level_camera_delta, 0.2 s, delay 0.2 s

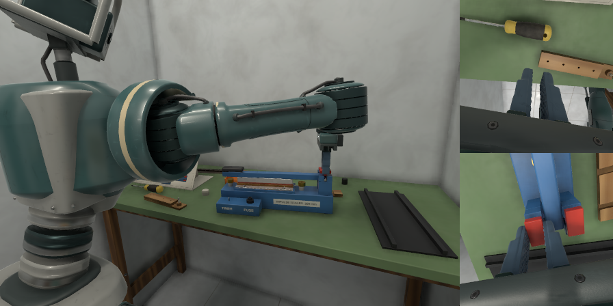R 294 240 721, 0 100 0, 27 1 96, 19. L -359 205 952, 0 100 0, 82 0 -57, 11. Base. Camera 391, -1 23 97, 100 6 0

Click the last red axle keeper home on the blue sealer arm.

R503504499500500500481 L500500500 B500500500
